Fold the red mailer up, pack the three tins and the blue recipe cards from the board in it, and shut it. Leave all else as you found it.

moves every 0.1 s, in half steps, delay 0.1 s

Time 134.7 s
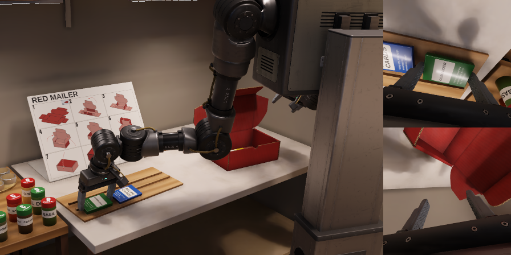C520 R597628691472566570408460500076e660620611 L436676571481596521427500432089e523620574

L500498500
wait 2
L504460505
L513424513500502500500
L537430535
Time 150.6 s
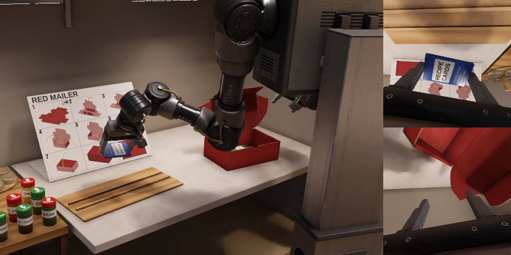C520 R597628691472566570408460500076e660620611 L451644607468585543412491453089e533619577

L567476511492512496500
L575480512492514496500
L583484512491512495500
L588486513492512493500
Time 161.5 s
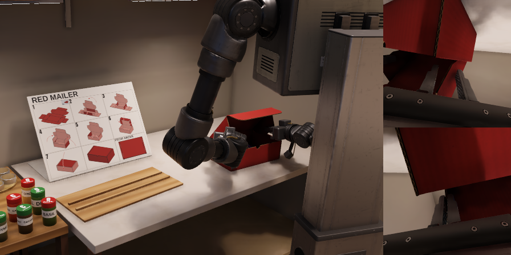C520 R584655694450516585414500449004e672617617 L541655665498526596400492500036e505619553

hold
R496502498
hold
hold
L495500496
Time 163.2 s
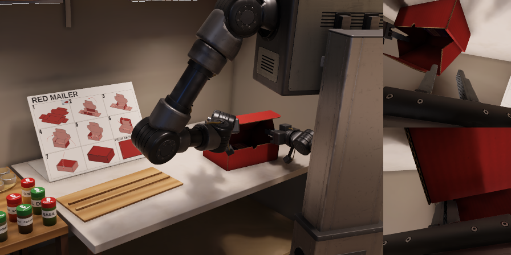C520 R584655694449514585414500448003e672618617 L535635645512545589402517504046e478606541

L516462511477518490500
L521476517479524499500
L522488521479528506500
L521496524480532510500
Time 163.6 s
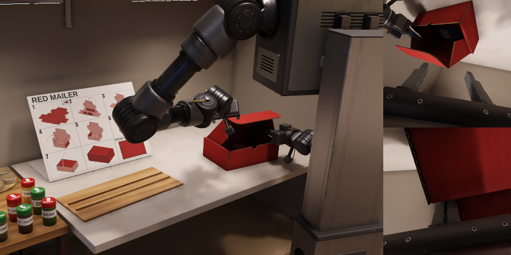C520 R584655694449514585414500448003e672618617 L540627648527559577404523516075e463594559

L520502525481532512500
L518502524481534515500
L520502523478534514500
L521502524478534514500
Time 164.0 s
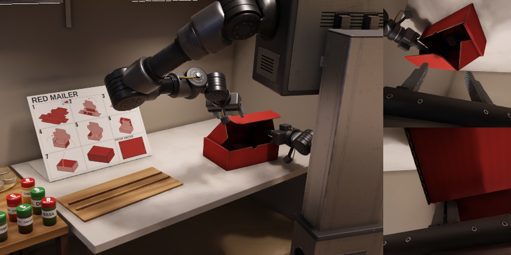C520 R584655694449514585414500448003e672618617 L543627652535568564407517533075e458580582

L520502525478534514500
L521500524480534513500
L518498524481532515500
L520498523481532515500
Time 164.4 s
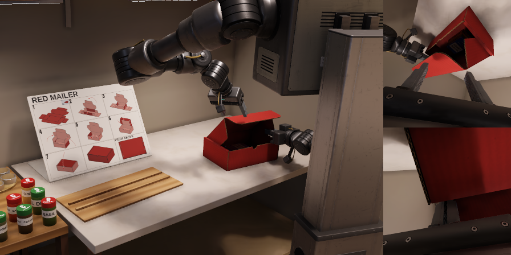C520 R584655694449514585414500448003e672618617 L547627657541579545415514551075e463571601

L520498523481532515500
L520496523480532513500
L518496524480532513500
L518496524481534515500
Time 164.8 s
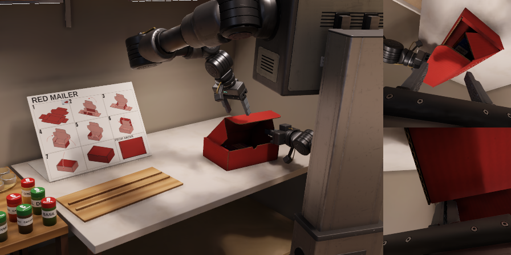C520 R584655694449514585414500448003e672618617 L551626661540588525428514567075e472562616

L518498524483532513500e560458568
L525502526484528512500e563462562
L533512530487524510500
L549528538492514506500
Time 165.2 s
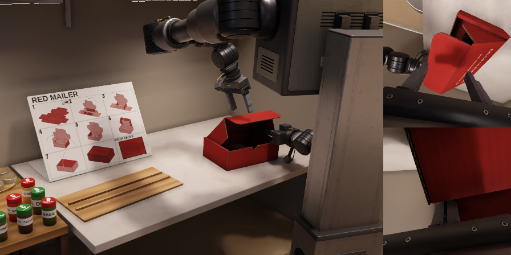C520 R584655694449514585414500448003e672618617 L557627668535594504444517581075e485555629

L555542538
L538548526
L513544510
L498526501
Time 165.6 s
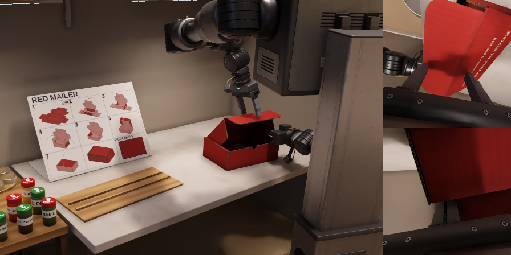C520 R584656694449514585414500448003e672618617 L565635673534594501446518582075e496559633

hold
L498508497500500500500
hold
hold
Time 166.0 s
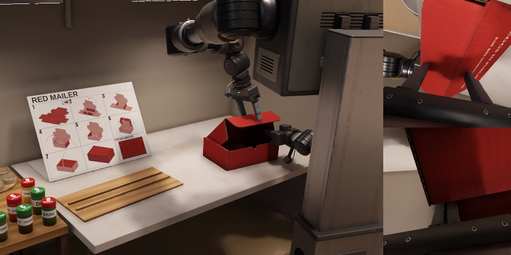C520 R584656694449514585414500448003e672618617 L565636673534594502446517582075e496559633

hold
hold
Re496504478
Re492510461
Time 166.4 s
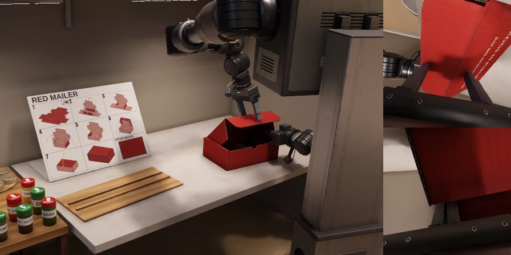C520 R584656694449514585414500448003e671618615 L565636673534594502445517582075e496559633

Re490512455
Re487512457
Re487508464 L500506497
hold
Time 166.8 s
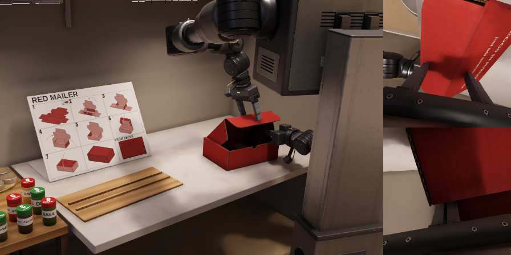C520 R584656694449514585414500448003e669620607 L565636673534594503446517582075e496559633

hold
hold
R500498500500500500515
hold
hold
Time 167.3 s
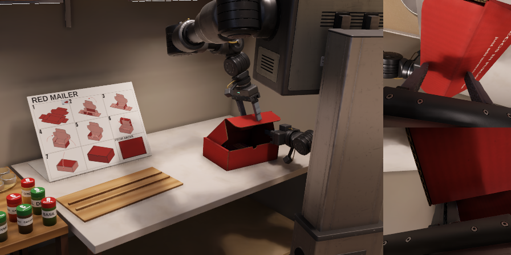C520 R584655694449514585415500448005e669620607 L565636673533594502446517582075e496559633

hold
hold
hold
R511498481
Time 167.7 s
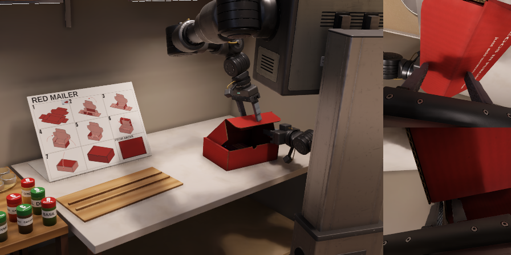C520 R584655694449514585414500448018e669620607 L565637673534594502446517582075e496559633

R534492446
R561490438500500500538
R583492474
R573496519498498497500
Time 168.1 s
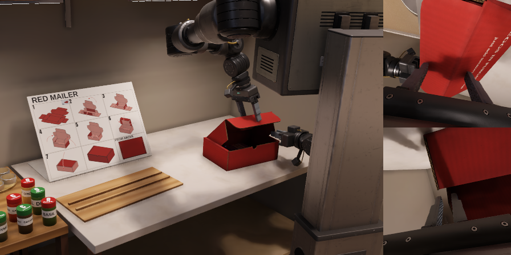C520 R595654685449514585414500448033e681619600 L565637673534594502446518582075e496560633

R535502549488494491500
R495506559479488486500
R472508562473486481500
R464510558471484479500
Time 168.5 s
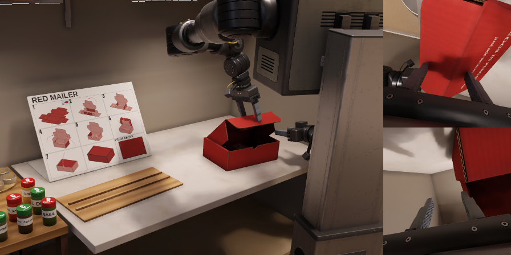C520 R596655698445533577419501441056e687615611 L565637673534594502445518582075e496560633

R463512554471484479500
R470520543478488484500
R481532525488494491500
R489536506 L496506498505502504500
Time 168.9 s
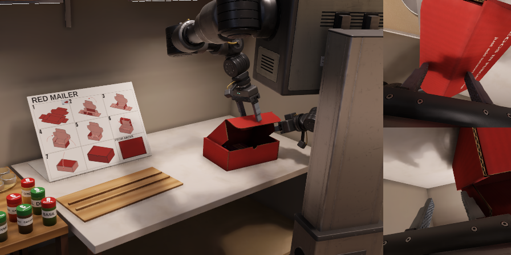C520 R591659705443546568423500436056e683612624 L565637673534594502446518582075e496560633

L491516495516504511500
R499516496 L488522491523504517500
L489522496527502519500
L493520501527500519495
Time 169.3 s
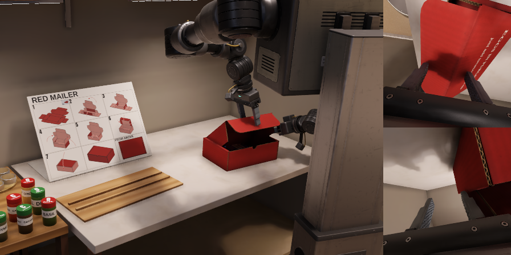C520 R591660705443546568423499436055e682612624 L563641672523596518447497584075e494562632

L497518500526500518500
L500516500528500516492
L501516502528500516500
L500514503529500518496
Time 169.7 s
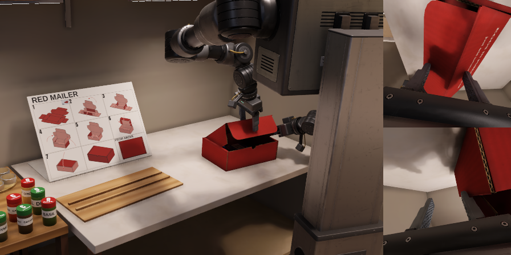C520 R590661705443547568423500436055e682612624 L563644672513593534448478582067e496565631

L500514503529500518500e522512503
R500500500 L501516502529500518496
L500516503526500518500
L500514503526500518492
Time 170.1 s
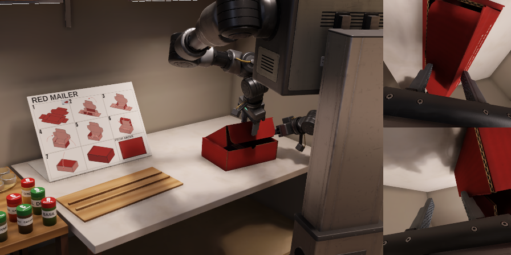C520 R591661705443547568423500436056e681612624 L563647672501585553453454575055e500568631

L498512504525500516500
L500512503520500513500
L500506503511500507500
hold
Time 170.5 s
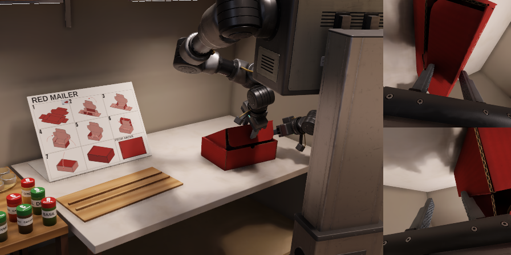C520 R591661705443547568423500436056e682612624 L563648672495578562457442569052e504571631

hold
L498512504
L495520506504502502500
L495520504508502504500
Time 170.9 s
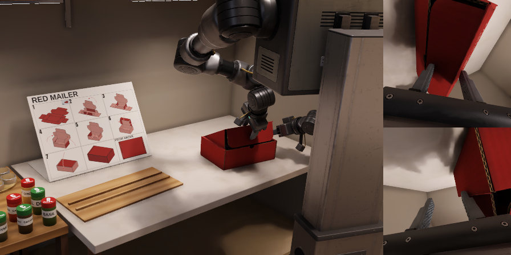C520 R591661705443547568423500436056e682612624 L562650673495577563457441569053e504571631

L497516500509500505497
L500522497511500507500
L502526496508500507500
L502526493493500498500
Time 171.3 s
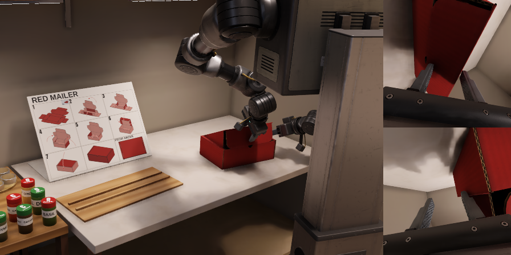C520 R591661705443547568423500436056e681612624 L562651673491571570460433563057e506572631

L504524492477502487500
R498502501 L504524489467502480500e476488498
L504526489463502478500e479488499
L504530489463500478509e478492497
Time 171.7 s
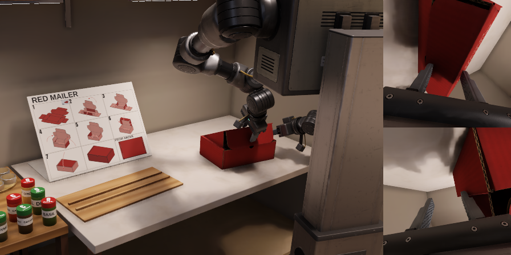C520 R591661705443547568423500436055e681612624 L563650672498580560455446571055e502570631

L508538484460502478500
L507532492467500480500
L507540487475500484500
L505540486484500489500
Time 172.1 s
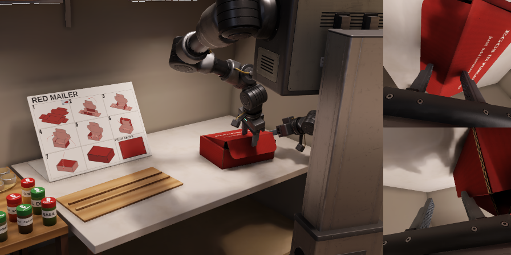C520 R590661705443547568423500436056e682613624 L564659670509591541450469581057e500571629

L501532492
L500520497
hold
hold
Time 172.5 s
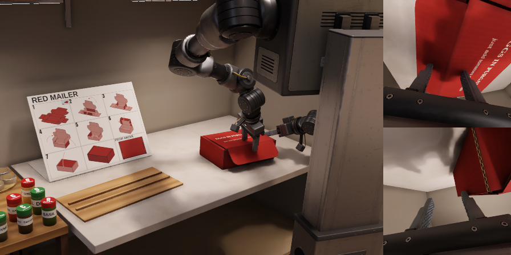C520 R591661704443547568423500436056e682612624 L565661669510591539450471581058e500573628

R501484504e512492509
R500466503
R490470503500498500500
R476492501
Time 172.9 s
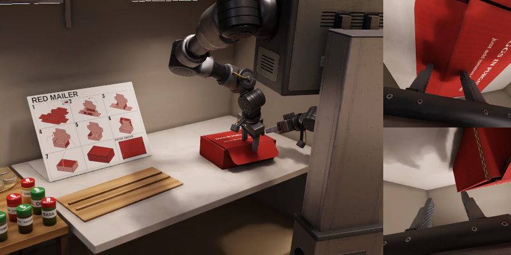C520 R590656705443547568424500435056e683611626 L565661669510591540450470581058e500573628

R478506502
R490514503
R498522504
R498528507 L500512497496500498519
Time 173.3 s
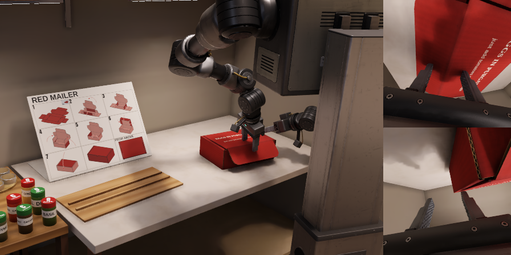C520 R587658705443547567424500435056e680612626 L565661669510591540450470581057e500573628

R496524505 L499504493497502500500
L499494488496506498518
R499520498498498494500 L495478494491504495500
L495462504483500491500
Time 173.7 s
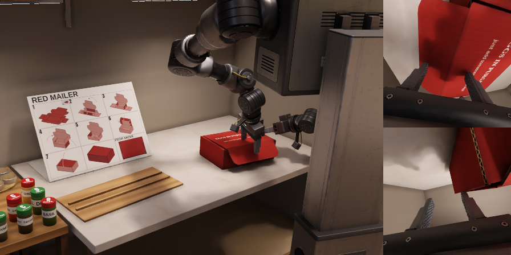C520 R587659706441545568424499435056e679612626 L564659667512592537451473583076e498572628

L496456508477500487500e487460515
L494454512476500486500
R502520496 L492454516476500486500
L492456516476500486500
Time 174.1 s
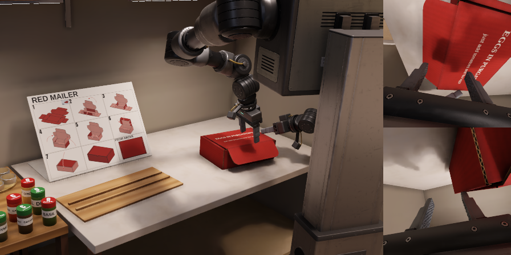C520 R587659706441545567424499435056e679612626 L563650669521595522449491586076e495564631

L492458516479500489500
L492464516483500491500
R503520498 L493470518485500491500
L491476515487500493500
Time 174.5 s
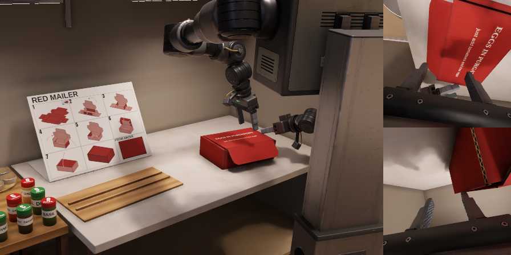C520 R587659706441545567424499435056e679612626 L562642672528595510449506586076e494559633

L494484512
L498496507496500498500
hold
hold
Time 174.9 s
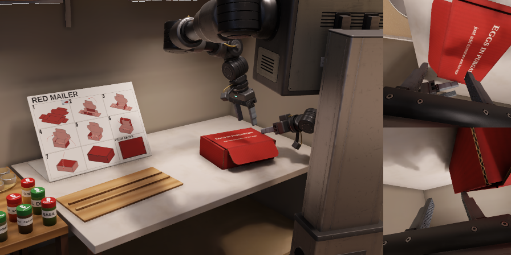C520 R587659706441545567424498435056e679612626 L561640673530595506449510586076e494557633

hold
hold
hold
L500504503
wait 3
L507514489513500507522
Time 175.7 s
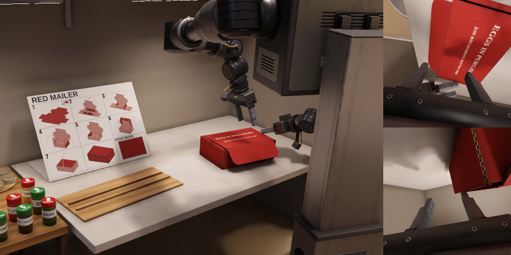C520 R587659706441545567424498435056e679612626 L561640673530595506449510586076e494557633

L514526479525500516500
L518532468530502520500
L520528470532500518500
L521530468531500517500e522526498
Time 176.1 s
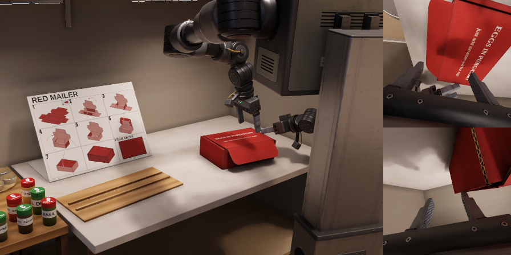C520 R587659706441545567424499435056e679612626 L565646667519595525450487586098e495562632

L519530473529500518500
L514534476529500518500
L513536480532500518500
L509540485532500518500
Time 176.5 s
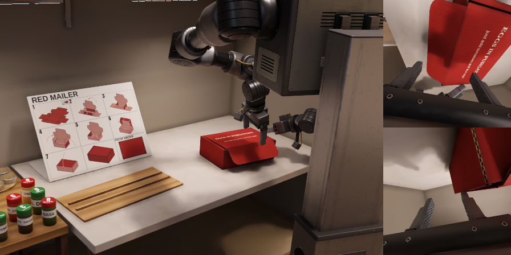C520 R587659706441545567424498435056e679612626 L568652662507589545453463580098e502569631

L507542492529500518500
L503544498529500518500
L498544501529500518500
L495542506528500516500
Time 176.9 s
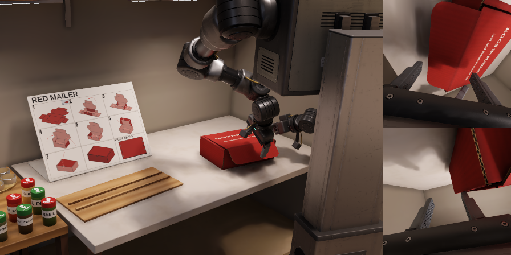C520 R587659706441545567424499435056e679612626 L569660660498579561458444571098e511577630

L491534515523500513500
L488526524515502509500
L485516529
L487498523499500498500
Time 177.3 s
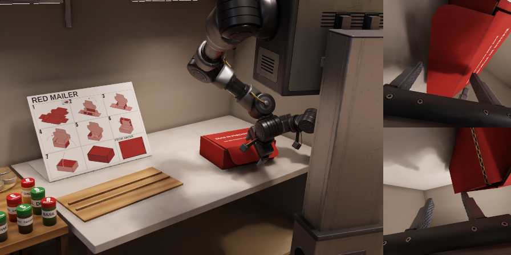C520 R587659706441545567424498435056e679612626 L567666663492569572464431562098e518576632

L491480512495500496500
R502520496 L495468504488500494500e466484501
L500460503483500491500
L499454506477500487500
